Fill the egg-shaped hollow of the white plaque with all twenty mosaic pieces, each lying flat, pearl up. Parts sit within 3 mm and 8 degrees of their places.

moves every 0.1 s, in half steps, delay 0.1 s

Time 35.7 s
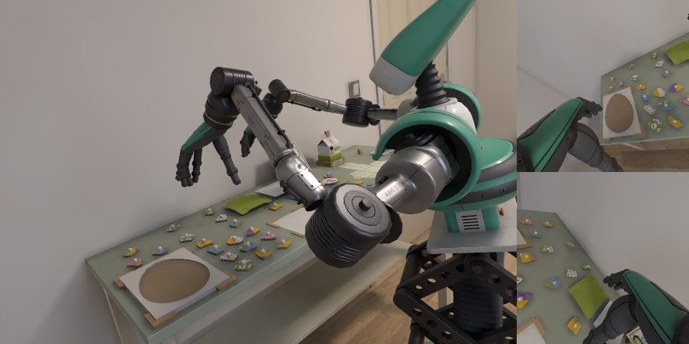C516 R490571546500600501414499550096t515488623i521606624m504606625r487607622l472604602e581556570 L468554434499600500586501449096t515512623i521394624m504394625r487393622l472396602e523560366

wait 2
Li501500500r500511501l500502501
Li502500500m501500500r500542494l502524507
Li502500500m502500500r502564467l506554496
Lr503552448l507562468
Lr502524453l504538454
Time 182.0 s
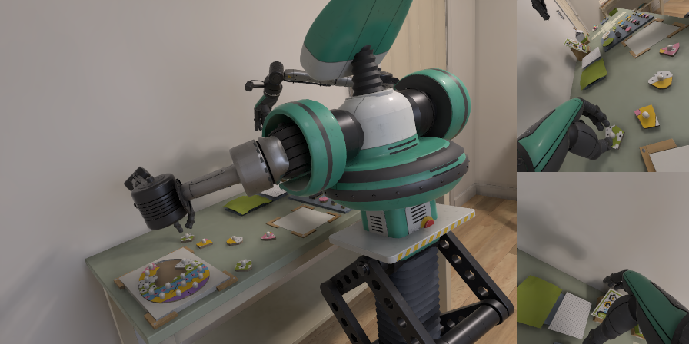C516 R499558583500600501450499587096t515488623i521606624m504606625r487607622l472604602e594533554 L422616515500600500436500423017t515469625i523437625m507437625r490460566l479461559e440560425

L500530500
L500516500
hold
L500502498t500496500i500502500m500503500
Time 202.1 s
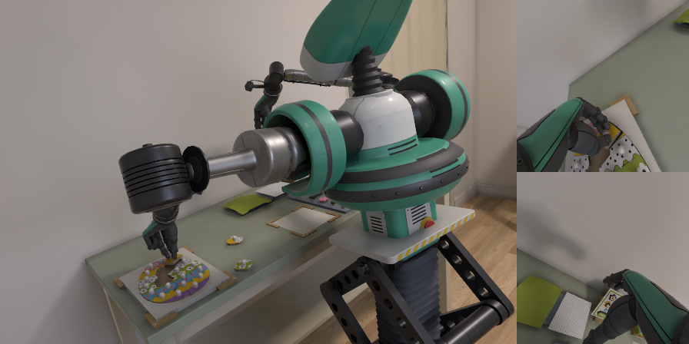C516 R499558583500600501450499587096t515488623i521606624m504606625r487607622l472604602e594533554 L420615475506600499571495430006t515463625i523443625m507442626r490459561l479460555e455536381

L500510500
L500512500
L502508500
hold
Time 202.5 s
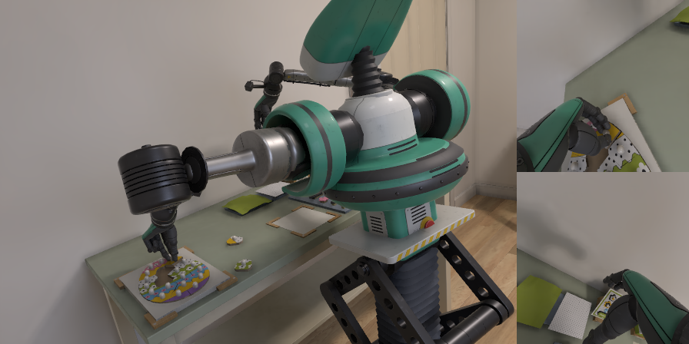C516 R499558583500600501450499587096t515488623i521606624m504606625r487607622l472604602e594533554 L420617475507600499571494429006t515463625i523443625m507442626r490459561l479460555e455536382

hold
hold
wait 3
L500500500500500508500
L502502500499500514500
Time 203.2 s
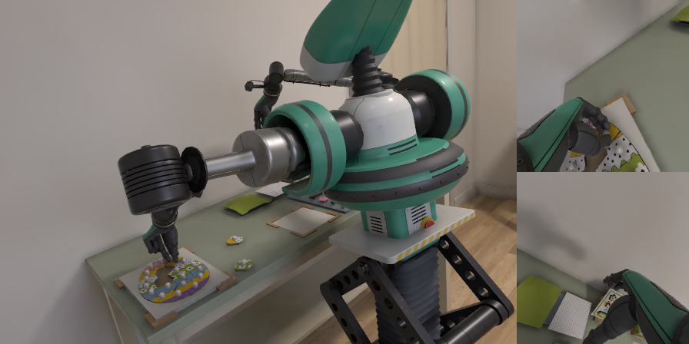C516 R499558583500600501450499587096t515488623i521606624m504606625r487607622l472604602e594533554 L420617475507600499571495429006t515463625i523443625m507442626r490459561l479460555e455536381

hold
L502500502t500497499m500503499
Lt500499500m500501500
Lt500501500i500499500m500499500
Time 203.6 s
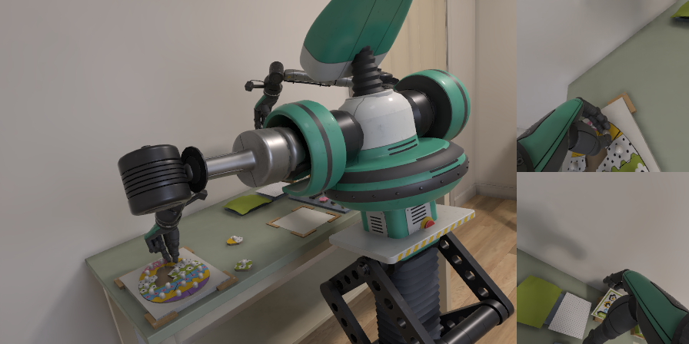C516 R499558583500600501450499587096t515488623i521606624m504606625r487607622l472604602e594533554 L420618475501600499571498429006t515463625i523443625m507442626r490459561l479460555e455536382

Lt500501500i500498500m500499500
Lt500502500i500497500m500498500
Lt500503500i500497500m500497500
Lt500505500i500496500m500495500r500500501l500500501
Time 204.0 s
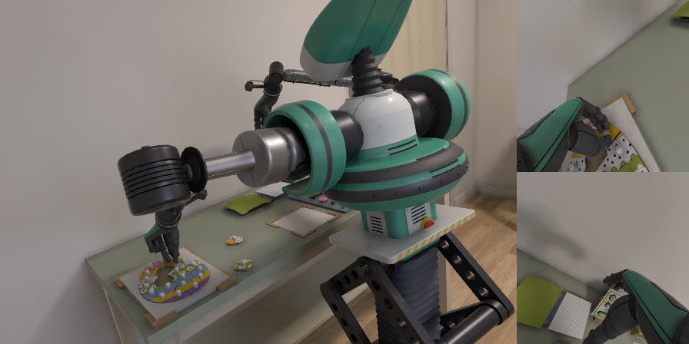C516 R499558583500600501450499587096t515488623i521606624m504606625r487607622l472604602e594533554 L420618475501600499571498429010t515465625i523441625m507440626r490459561l479460555e455536382

Lm500497499r500500502l500500502
Lr500501503l500501503
Lr500501503
L500496500r500500502l500501502
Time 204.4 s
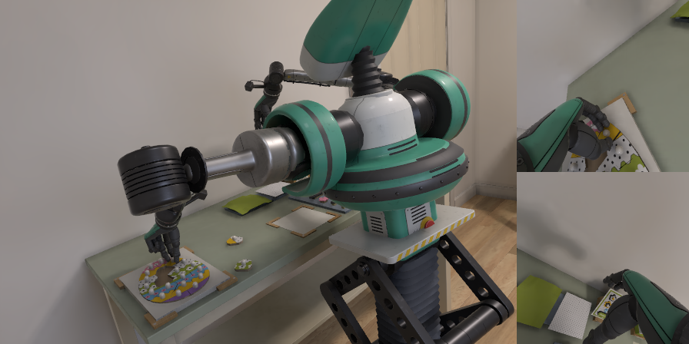C516 R499558583500600501450499587096t515488623i521606624m504606625r487607622l472604602e594533554 L420618475501600499571498429017t515470625i523437625m507437625r490460563l479460557e455536382

L500482500500502500500r500500502
L507466504500508500500l500500501
L537454518502524500500t500500499
L568452536502540500500
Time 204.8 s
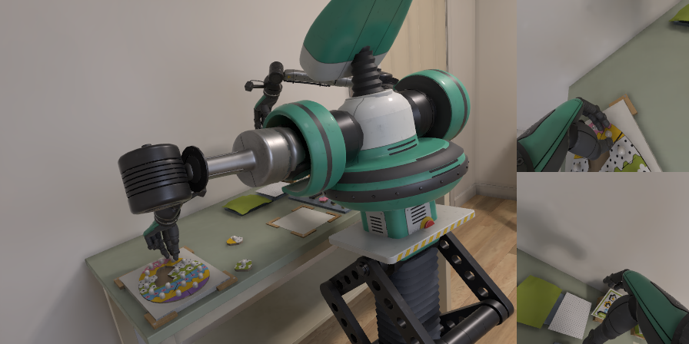C516 R499558583500600501450499587096t515488623i521606624m504606625r487607622l472604602e594533554 L421613476501600499568498427018t515470625i523437625m507437625r490460566l478461559e456535380

L593468551502550500500
L604486558500554500500e484518515
L610498559500554498500
L606498558502554498500
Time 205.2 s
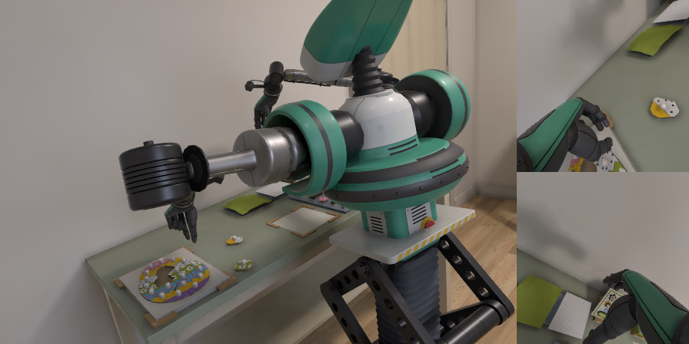C516 R500558583500600501450499587096t515488623i521606624m504606625r487607622l472604602e594534554 L440608486500600499538499408017t515470624i523437625m507437625r490460566l478461559e454537383

L597498554502550498500
L584502545502542500500
L561510532500530500500
L535514518500520498500
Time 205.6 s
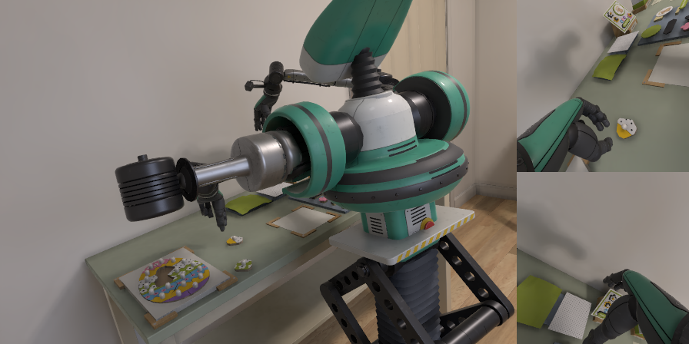C516 R499558583500600501450499587096t515488623i521606624m504606625r487607622l472604602e594534554 L459608497499600500506500400018t515470624i523437625m507437625r490460566l478461559e448543391

L513510507
hold
hold
hold
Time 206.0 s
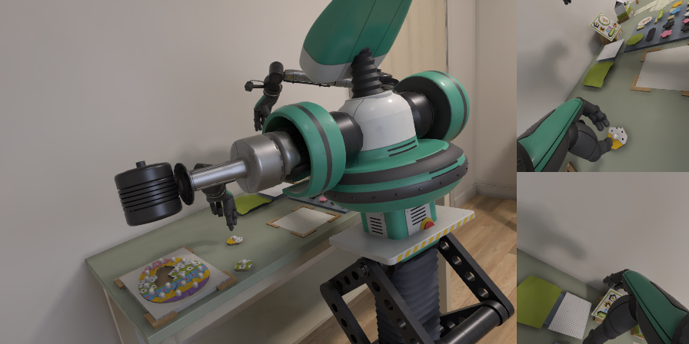C516 R499558583500600501450499586096t515488623i521606624m504606625r487607622l472604602e594534554 L462610498500600500500500400018t515470624i523437625m507437625r490460566l478461559e447544392

hold
hold
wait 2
L502518500500500502500
L502536500
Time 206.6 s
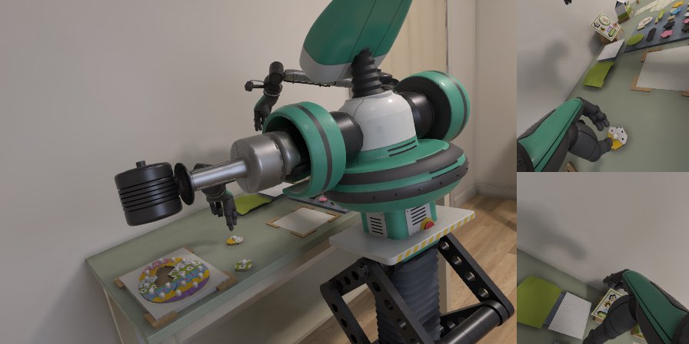C516 R499558583500600501450499587096t515488623i521606624m504606625r487607622l472604602e594534554 L462610498500600500501500400018t515470624i523437625m507437625r490460566l478461559e447544392

L500546500
L498542500
L500530500
L502516500
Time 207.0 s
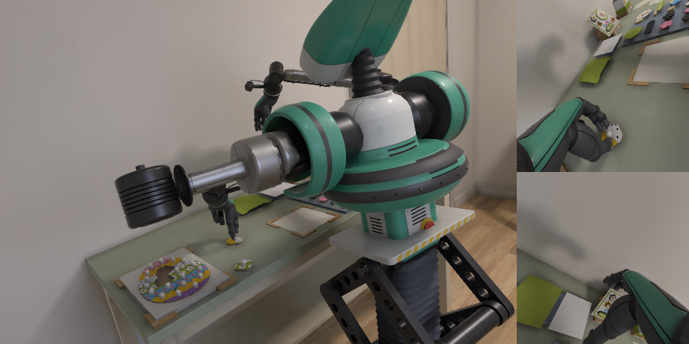C516 R499558583500600501450499587096t515488623i521606624m504606625r487607622l472604602e594534554 L462619498500600500501500400018t515470624i523437625m507437625r490460566l478461559e446547394

hold
L500502500t500499500i500501500m500502500
Lt500496500i500504500m500504500
hold
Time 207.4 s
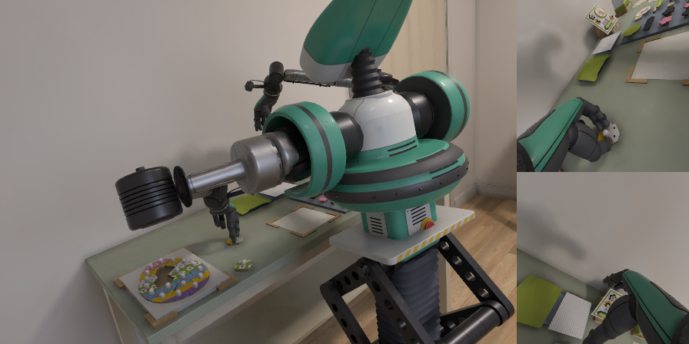C516 R499558583500600501450499587096t515488623i521606624m504606625r487607622l472604602e594534554 L462620498500600500501500400015t515469624i523438625m507438625r490460566l478461559e446547394

Li500504500m500504500
Lt500497500i500504500m500504500
Lt500497500i500504500
Lt500497500m500503500
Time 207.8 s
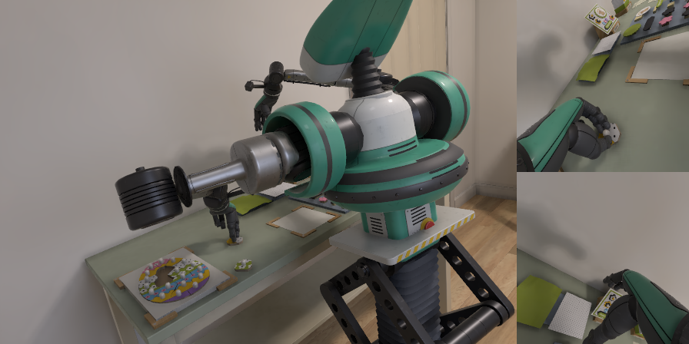C516 R499558583500600501450499587096t515488623i521606624m504606625r487607622l472604602e594534554 L462620498500600500501500400007t515465624i524443625m507442625r490460566l478461559e446547394

Lt499500500i500499500m500501500
Lt500497499i500500499m499502499r500500499l501500499
Lr500500497l501500498
Lt500496499i500502500m500503499l501500497
L500496500r500500497
L500490500500502500500
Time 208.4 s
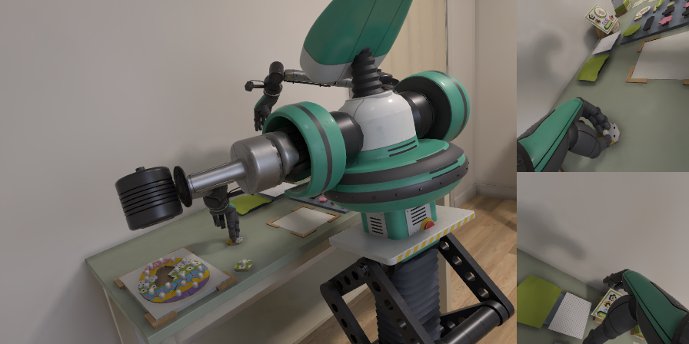C516 R499558583500600501450499587096t515488623i521606624m504606625r487607622l472604602e594534554 L462620498500600500501500400006t515464624i524444625m506443625r490460563l479461557e446547394

L498476500500508500500
L493462494500516500500r500499499l500499499
L474456480500532500500
L452458465498548500500
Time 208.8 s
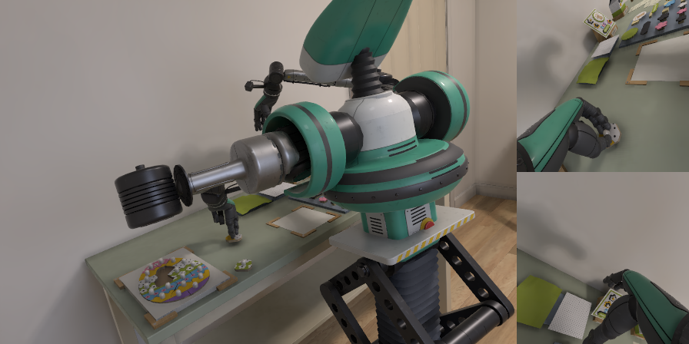C516 R499558583500600501450499587096t515488623i521606624m504606625r487607622l472604602e594534554 L461615497499600500492500400006t515465624i524444625m507443625r490460562l479460556e447544392

L436462455498558500500
L427474449500562498500
L418484443500566498500
L410492435500574498500
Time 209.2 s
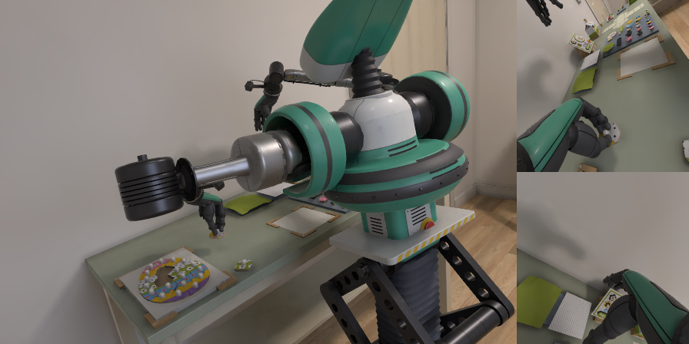C516 R499558583500600501450499587096t515488623i521606624m504606625r487607622l472604602e594534554 L448608488499600500454499411006t515465624i524444625m507443625r490459561l479460555e450541388

L405496430498580500500
L400500427498582500500
L401502427498582500500
L410512435498576500500
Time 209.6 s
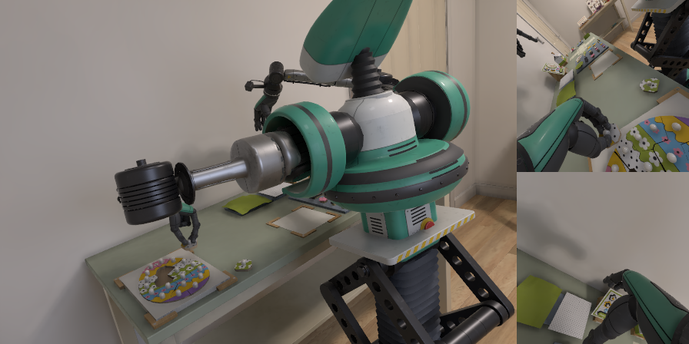C516 R499558583500600501450499587096t515488623i521606624m504606625r487607622l472604602e594534554 L428607474499600501414500449006t515465624i524444625m507443625r490459561l479460555e446546395

L426524445496566499500e475528556
L456532466496544501500e485520542
L483530486
L499524496
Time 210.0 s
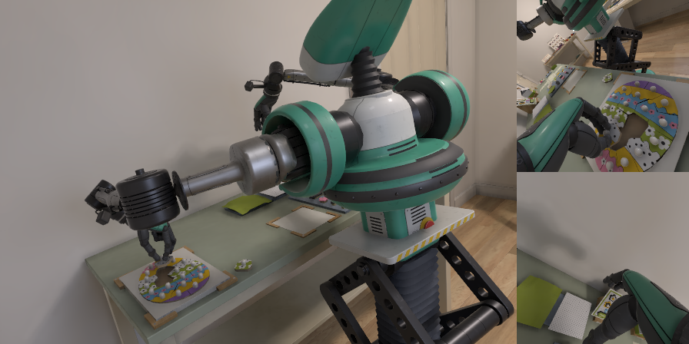C516 R499558583500600501450499586096t515488623i521606624m504606625r487607622l472604602e594533554 L416612465500600501401500485006t515465624i524444625m507443625r490459561l479460555e443550403

hold
hold
L500500500
hold
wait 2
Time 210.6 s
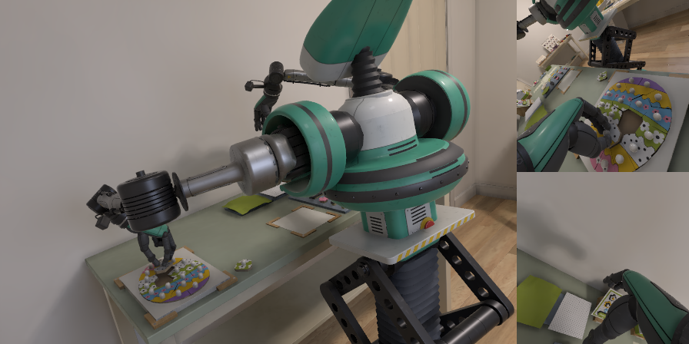C516 R499558583500600501450499587096t515488623i521606624m504606625r487607622l472604602e594533554 L415614465499600500401499485006t515465624i524444625m507443625r490459561l479460555e442551403

L500504500500500498500i499502499r500500499
L502506500499500496500
L502510498499500496500
L502510500
L500512500
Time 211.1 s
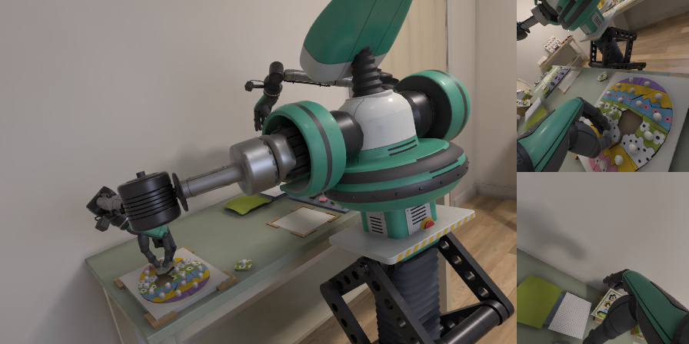C516 R499558583500600501450499587096t515488623i521606624m504606625r487607622l472604602e594533554 L416616465501600500401501485005t515465624i523444625m507444625r490459561l479460555e442552404

L500512500
hold
hold
hold
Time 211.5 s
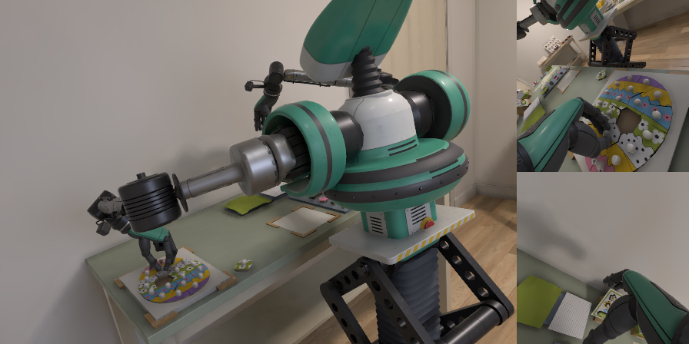C516 R499558583500600501450499587096t515488623i521606624m504606625r487607622l472604602e594533554 L416617465501600500401501485005t515465624i523444625m507444625r490459561l479460555e442552404

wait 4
L502500500502502502500
L502502500501502504500
L502502500501502504500
Lt500498500i500501500m500501500
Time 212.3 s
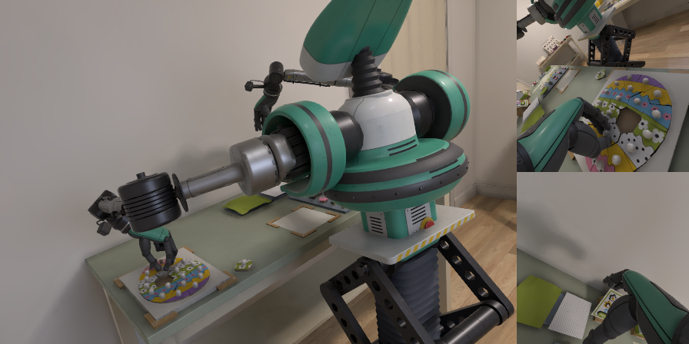C516 R499558583500600501450499587096t515488623i521606624m504606625r487607622l472604602e594533554 L416618465499600500401499486005t515465624i523444625m507444625r490459561l479460555e442552404

L500500500t500499500
Lt500501500i500499500m500499500
Lm500499500
Lt500502500i500498500m500498500
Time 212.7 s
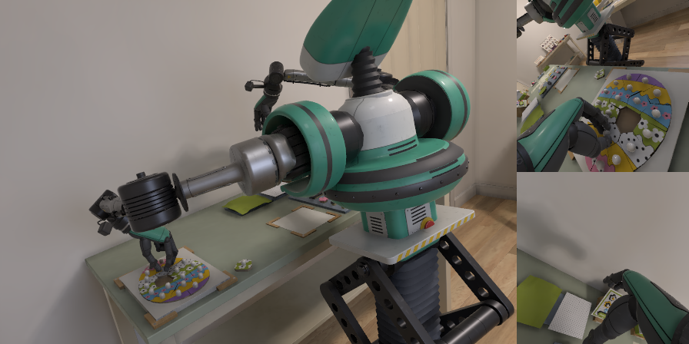C516 R499558583500600501450499587096t515488623i521606624m504606625r487607622l472604602e594533554 L416618465499600500401499487007t515466624i523444625m507443626r490459561l479460555e442552404

Lt500503500i500497500m500497500
Lt500503500i500496500m500496500
Lt500501500
hold
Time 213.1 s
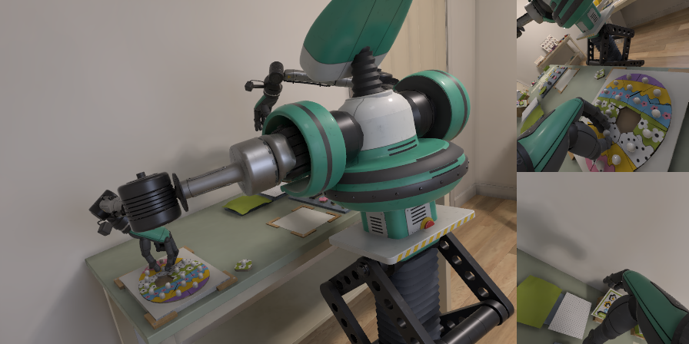C516 R499558583500600501450499587096t515488623i521606624m504606625r487607622l472604602e594533554 L416618465499600500401499487014t515469624i523440625m507440625r490459561l479460555e442552404

hold
L500496500
L500480500500498500500
L505464497500492500500t500501500i500499500m500498500r500500502l500500501
L525452489500480500500l500500502
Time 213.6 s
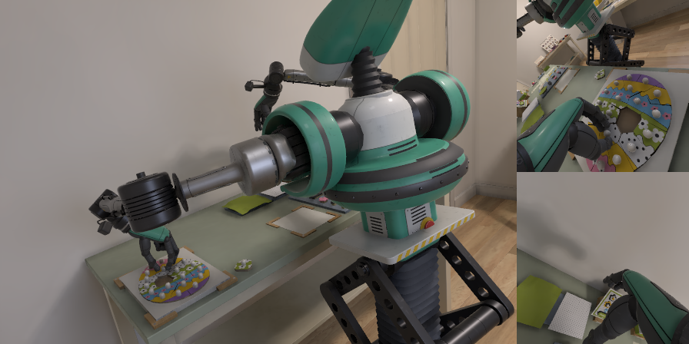C516 R499558583500600501450499587096t515488623i521606624m504606625r487607622l472604602e594533554 L416616465499600500401499485014t515468624i523439625m507438626r490459561l479460555e443551402

L548452478500470498500i500498500r500501503
L550468476500472498500r500500502l500500502
L539486482500480498500r500500502
L520498492500490498500r500500502l500500501
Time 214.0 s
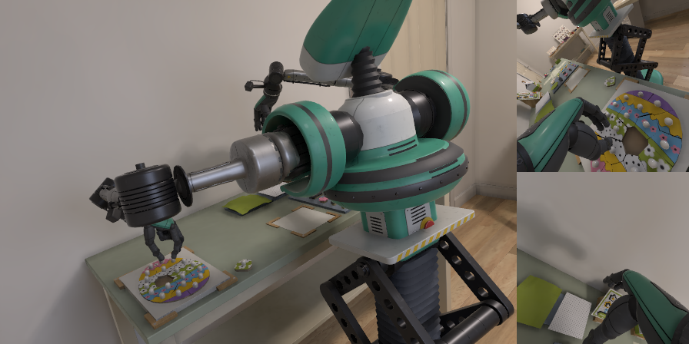C516 R500558583500600501450499587096t515488623i521606624m504606625r487607622l472604602e594533554 L424608461499600500405499468017t515469624i523437625m507437626r490460564l478460557e448543391

Ll500501501
hold
hold
Ll501500501
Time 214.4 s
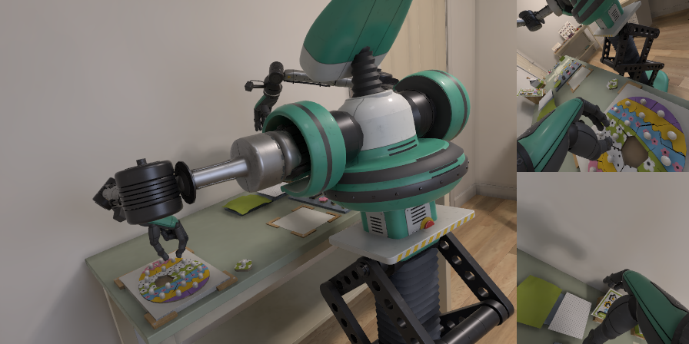C516 R499558583500600501450499587096t515488623i521606624m504606625r487607622l472604602e594533554 L425608461500600500406500466017t515469624i523437625m507437626r491460566l478461559e448543390

hold
hold
hold
L500518498
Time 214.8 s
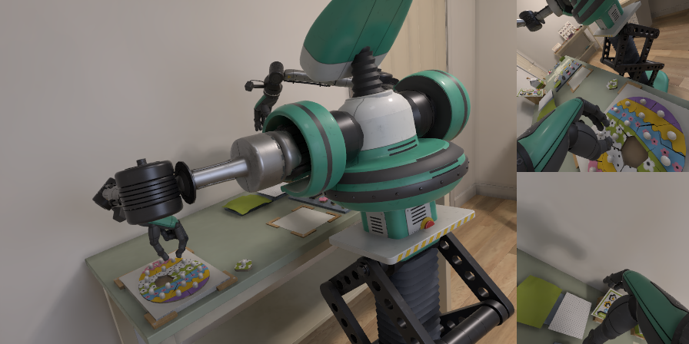C516 R499558583500600501450499587096t515488623i521606624m504606625r487607622l472604602e594533554 L425608461500600500406500466017t515469624i523437625m507437626r491460566l479461559e448543390

L500536498498500500500
L500546498
L500540500
L500530498
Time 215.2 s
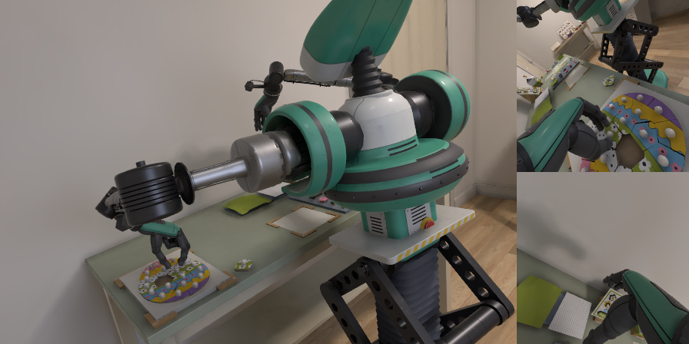C516 R499558583500600501450499587096t515488623i521606624m504606625r487607622l472604602e594533554 L425616460500600499406500466017t515469624i523437625m507437626r491460566l479461559e447544392

L500516500
hold
L502500500
Lt500497500i500502500m500503500
Lt500495500i500504500m500505500
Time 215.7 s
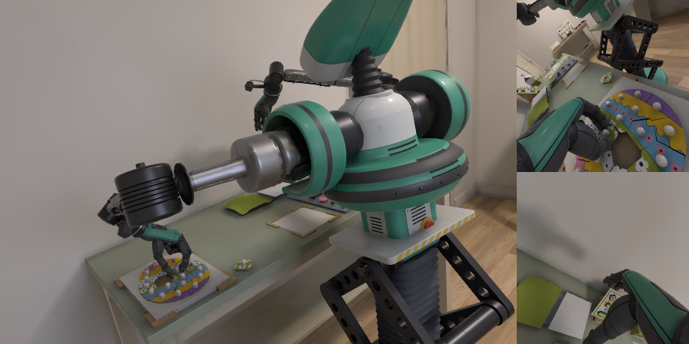C516 R499558583500600501450499587096t515488623i521606624m504606625r487607622l472604602e594533554 L426618460500600500406500466017t515469624i523437625m507437625r491460566l479461559e447545392

Lt500495500m500505500
Lt500495500i500504500m500505500
Lt500496500i500504500m500501500
Lt500497499i500501500m499502499
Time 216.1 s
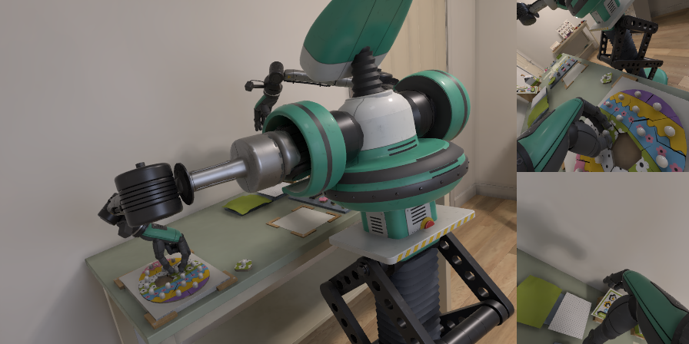C516 R499558583500600501450499587096t515488623i521606624m504606625r487607622l472604602e594533554 L426618461500600500406500466008t515465625i523442625m507442626r491460566l479461559e447545392

Lt500496498r500499498l500500498
L500498500t500495498i500501499m500505498r500500497
L500494500m500505499l500500497
L500492500r499500497
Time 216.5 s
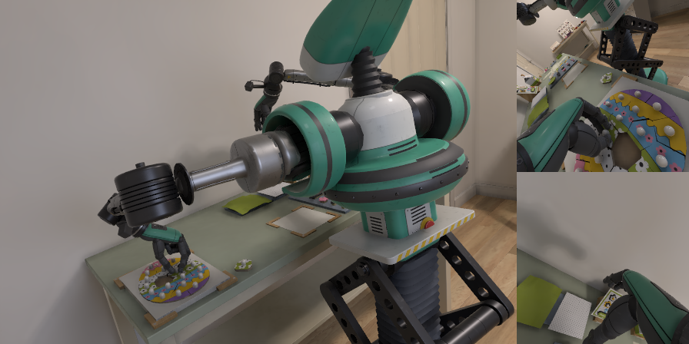C516 R499558583500600501450499587096t515488623i521606624m504606625r487607622l472604602e594533554 L426618460500600500406500466006t515463624i523443625m506442625r491460564l479460558e447545392

hold
hold
hold
hold
hold
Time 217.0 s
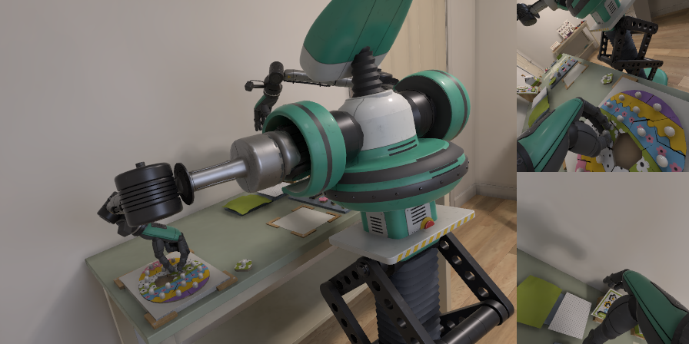C516 R499558583500600501450499587096t515488623i521606624m504606625r487607622l472604602e594533554 L425617460500600500406500466005t516464624i524444624m506442626r490460561l479460556e447545392

hold
L500502500503504497500
L500504500505508495500
L502504498505508495500
Lt499497499m500503498l500500499
L500502500t500499500m500501500
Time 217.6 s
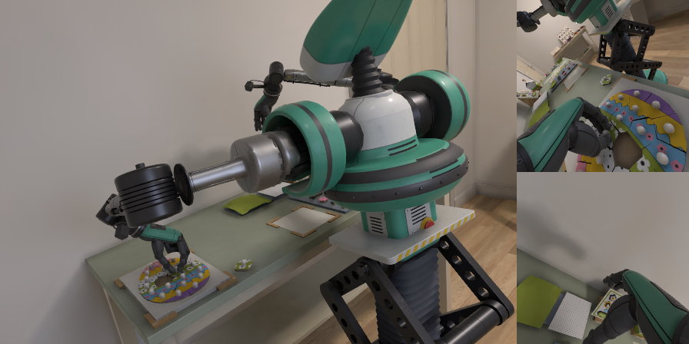C516 R499558583500600501450499587096t515488623i521606624m504606625r487607622l472604602e594533554 L426618460503600502405503470005t516464624i524444624m506442626r490460561l479460556e447545393

Lt500501500i500499500m500499500l500500501
L500500500t500501500i500498500m500499500l500500501
Lt500502500i500497500m500498500
Lt500503500i500497500m500497500
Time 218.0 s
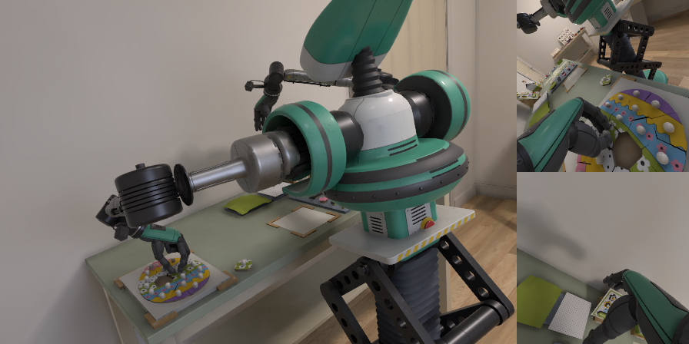C516 R499558583500600501450499587096t515488623i521606624m504606625r487607622l472604602e594533554 L426618461503600502405503470008t516465624i523443624m506441626r490460561l478460556e447545393

Lt500504500i500497500m500497500
Lt500504500i500499500
Lt500504500
Lm500499500
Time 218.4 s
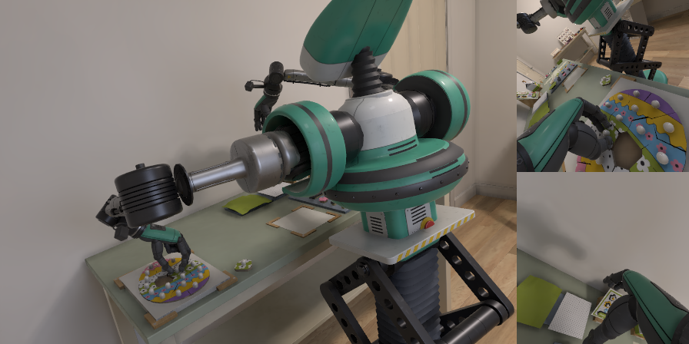C516 R499558583500600501450499587096t515488623i521606624m504606625r487607622l472604602e594533554 L426618461503600502405503470014t515468624i524440624m506438626r490460561l478460556e447545393

L500496500
L501476496500498500500
L499454487t500499500i500499500m500499499r500500501l501500501
L494448452497496503500r500500502
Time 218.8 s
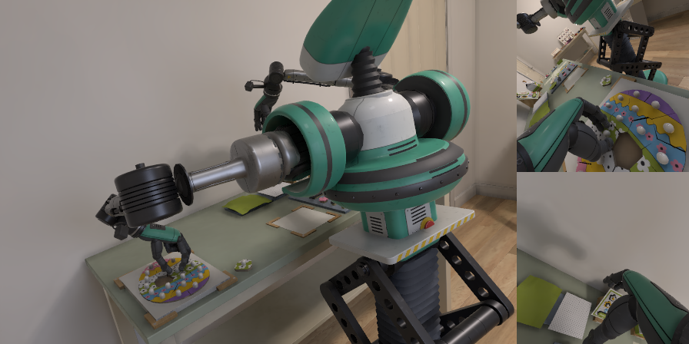C516 R499558583500600501450499587096t515488623i521606624m504606625r487607622l472604602e594533554 L426615460503600502405503469017t515470624i523440624m506437626r490460561l478460556e448544391

L492458416495492503500i500498501l500500502
L492474416497492503500i500498501r500500502l500500502
L495490441r500500502
L498500473498498500500r500500502
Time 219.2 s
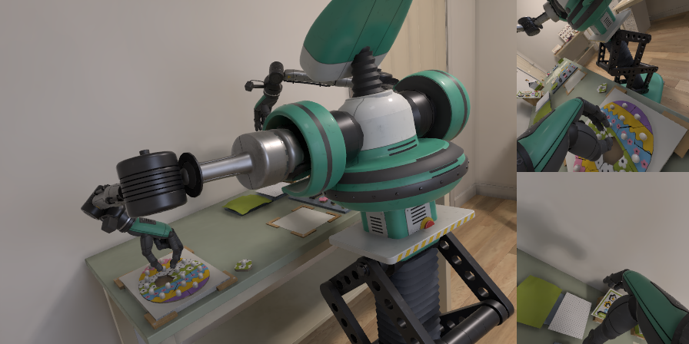C516 R499558583500600501450499586096t515488623i521606624m504606625r487607622l472604602e594533554 L424608446500600501406500465017t516469624i524438625m506437625r490460564l478460558e454537383

Lr500500502
L500500500l501500501
hold
hold
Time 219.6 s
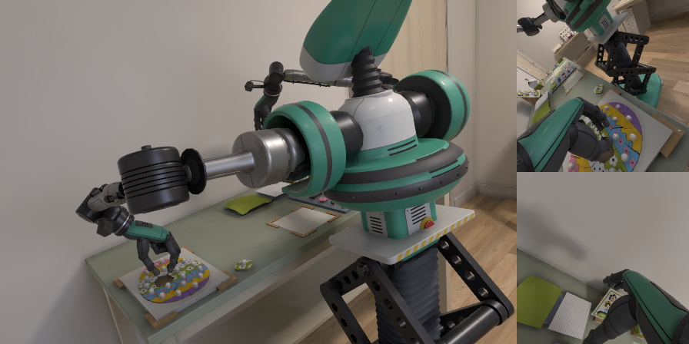C516 R499558583500600501450499587096t515488623i521606624m504606625r487607622l472604602e594533554 L424608444501600500406500465017t516469624i523438625m506437625r490460566l478460559e454536382

hold
hold
hold
hold
L500518498
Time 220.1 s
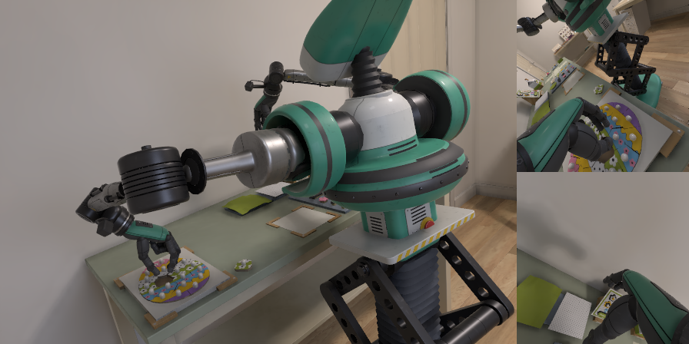C516 R499558583500600501450499587096t515488623i521606624m504606625r487607622l472604602e594533554 L424608444500600500406500465017t516469624i523438625m506437625r490460566l479461560e454536382

L498538498
L498546498
L498542500
L502530500
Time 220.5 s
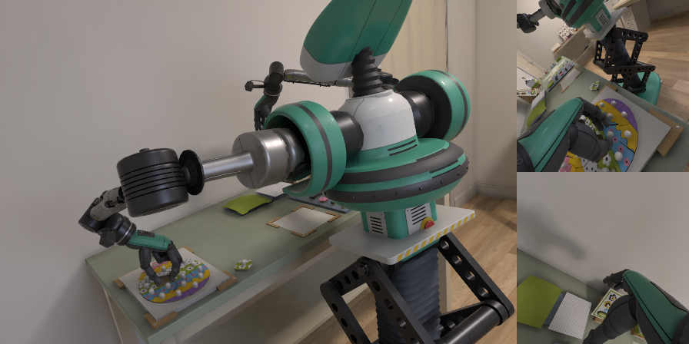C516 R499558583500600501450499587096t515488623i521606624m504606625r487607622l472604602e594533554 L423615443501600500406501465017t516469624i523438625m506437625r490460566l479461560e453538384

L502516500502500502500
L500506500
hold
Lt499500500
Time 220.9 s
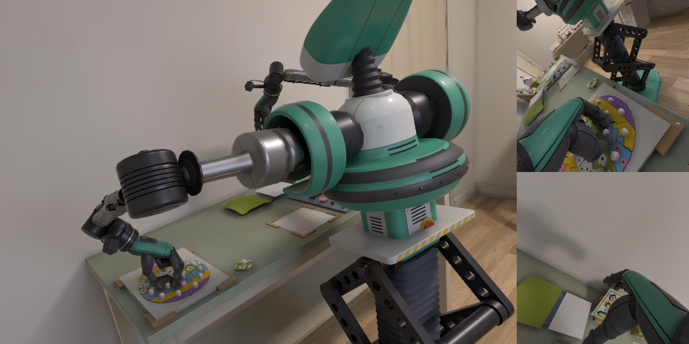C516 R500558583500600501450499587096t515488623i521606624m504606625r487607622l472604602e594533554 L423618444500600501406500465017t516469624i523437625m506437625r490460566l479461560e452538384

Lt499498500i500502500m500502500
Lt499496500i500505500m500505500
hold
Lt500496500i500505500m500505500
Lt500496500i500504500m500504500
